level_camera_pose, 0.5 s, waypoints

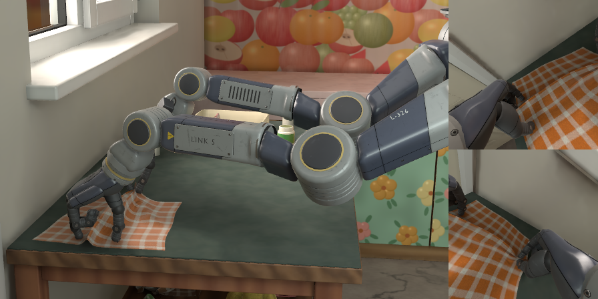R -177 460 1413, -2 99 -13, -98 0 19, 0, tips 15 38 124, 17 53 124, 7 45 63, -10 43 56, -22 42 51. L -221 483 1221, 3 99 13, 98 0 -19, 34, tips 15 -13 124, 15 -80 126, 6 -44 74, -10 -40 66, -21 -39 59. Base. Camera 1278, 0 26 97, 100 0 0
R456615603498599487402500519000t500500500i500500500m500500500r500500500l500500500 L445621555503599513598500481034t500500500i500500500m500500500r500500500l500500500 B500500500

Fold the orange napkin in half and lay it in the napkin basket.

Rt501514495i502488495 L445622555504599513598499481013t500491499i501504500
